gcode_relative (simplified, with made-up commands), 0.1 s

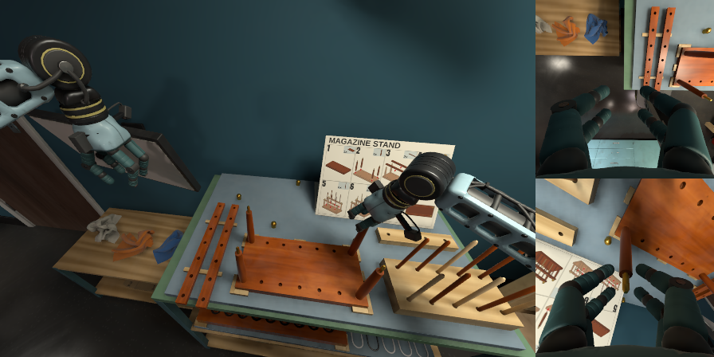R 501 -202 978, 27 15 -95, -49 87 -1, 27, tips 19 -21 131, 19 22 131, -19 21 131, -19 -21 131. L 432 371 1132, 0 0 -100, 0 -100 0, 39, tips 19 27 131, 19 -27 131, -19 -27 131, -19 27 131. Base. Head 7 41. Camera 137 12 1418, 75 10 -66, 13 -99 0

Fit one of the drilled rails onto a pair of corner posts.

T1 G91 G1 X-0.5 Y-0.6 Z20.5 A0.0 B0.0 C0.0 S26.8
T2 G91 G1 X0.7 Y-4.5 Z0.0 A0.0 B0.0 C0.0 S39.4
